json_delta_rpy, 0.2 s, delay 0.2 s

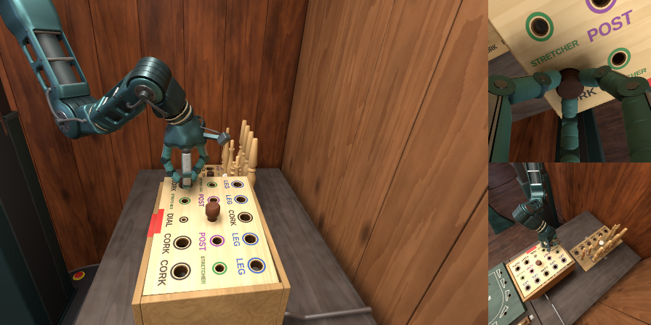R 447 -184 244, 0 -1 -100, -80 -60 1, 22, tips 0 -19 150, 17 10 152, -17 10 151. Base. Camera 486 -723 557, 16 88 -44, 99 -14 8

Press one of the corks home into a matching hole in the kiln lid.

{"arm": {"position": {"x": 0.0, "y": 0.1, "z": -6.2}, "grip": 0.18}}
